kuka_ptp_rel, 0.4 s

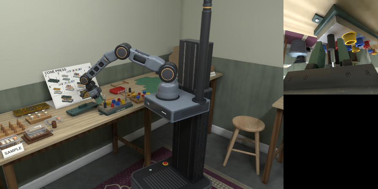R joints 44 60 71 -6 75 -9, 393 -344 94, -40 24 -88, -53 -85 1, 29. Torso joints 547. Base. Camera 973 1133 733, -50 -79 -35, -85 53 -1

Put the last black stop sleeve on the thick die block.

PTP_REL {A1 4.91, A2 4.25, A3 -12.20, A4 -2.60, A5 7.31, A6 -5.81}
